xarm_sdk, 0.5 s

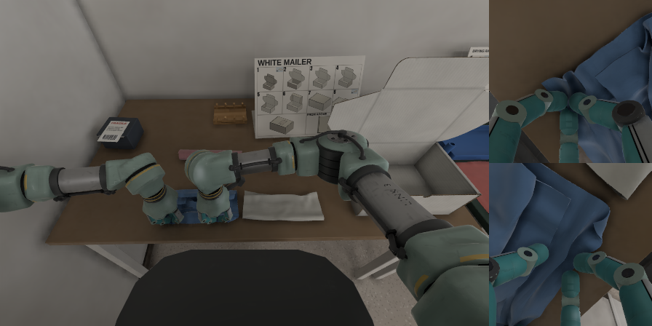R 394 85 22, 2 0 -100, -99 -10 -2, 21, tips 0 -32 147, 10 6 147, -10 6 146. L 394 226 15, 5 0 -100, 99 10 5, 5, tips 0 7 146, 9 -7 146, -10 -7 146. Base. Head 0 50. Camera 103 2 624, 64 0 -77, 0 -100 0
right.set_servo_cartesian([394.3, 84.8, 21.6, -178.8, -0.1, -84.4])
right.set_gripper_position(127)
right.move_thumb(0.0, -32.1, 146.7)
right.move_index(10.1, 6.3, 146.9)
right.move_middle(-10.2, 5.9, 146.3)
left.set_servo_cartesian([394.4, 226.1, 15.3, 177.3, 0.1, 95.7])
left.set_gripper_position(28)
left.move_thumb(0.0, 7.5, 145.5)
left.move_index(9.3, -6.6, 146.1)
left.move_middle(-9.6, -7.3, 146.0)
base.move(0.0, 0.0, 0.0)
head.move(0.1, 50.0)

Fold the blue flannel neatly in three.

right.set_servo_cartesian([392.5, 85.2, 12.3, -179.2, -0.1, -84.5])
right.move_thumb(0.0, -32.0, 146.7)
right.move_index(10.5, 6.0, 146.2)
right.move_middle(-10.1, 5.7, 146.3)
left.set_servo_cartesian([393.2, 226.3, 12.4, 177.5, 0.1, 95.7])
left.set_gripper_position(0)
left.move_thumb(0.0, 1.0, 142.2)
left.move_index(10.3, -5.7, 146.7)
left.move_middle(-10.4, -5.8, 146.3)
base.move(0.0, -0.1, 0.0)
